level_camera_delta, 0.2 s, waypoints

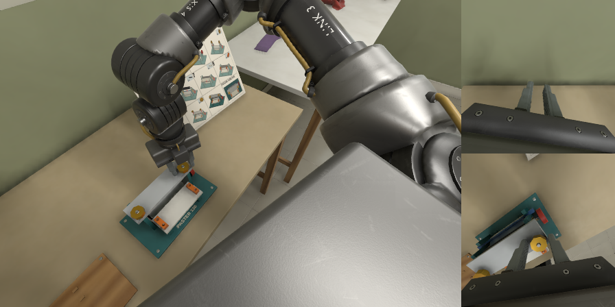R -130 468 291, 0 100 1, 83 -1 56, 41. L -675 400 133, -54 58 61, 75 0 66, 21. Base. Camera 1390, 0 81 58, 100 0 0

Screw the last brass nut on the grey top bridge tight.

R500500500500500500461 L500500500 B500500500
